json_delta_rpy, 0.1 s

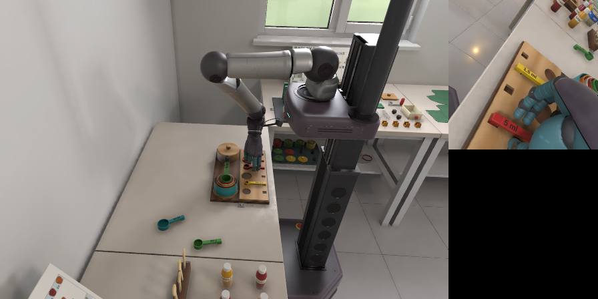R 238 -31 37, 0 0 -100, 5 100 0, 25, tips 15 27 124, 23 67 125, 6 67 125, -10 40 65, -22 39 59. Base. Camera 348 966 845, 2 -81 -59, -100 -4 2

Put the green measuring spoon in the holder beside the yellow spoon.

{"arm": {"position": {"x": 0.0, "y": 0.4, "z": 4.8}, "middle": {"middle_x": 0.0, "middle_y": 1.0, "middle_z": 0.0}}}
